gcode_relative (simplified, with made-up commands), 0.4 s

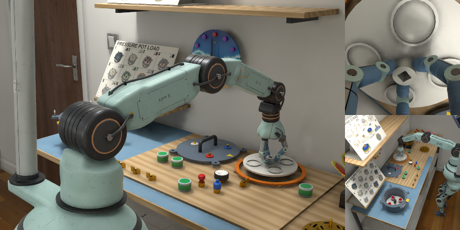R 713 -61 63, 11 -1 -99, -41 91 -6, 23, tips 0 -17 146, 19 11 146, -17 10 146. Base. Camera -561 -757 658, 70 65 -29, 68 -74 0

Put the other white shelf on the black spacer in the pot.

G91 G1 X0.2 Y0.1 Z8.3 A0.0 B0.0 C0.0 S8.2
M100 (thumb) 0.0 8.0 -8.0
M100 (index) -9.9 -5.2 -11.0
M100 (middle) 9.2 -5.0 -11.1
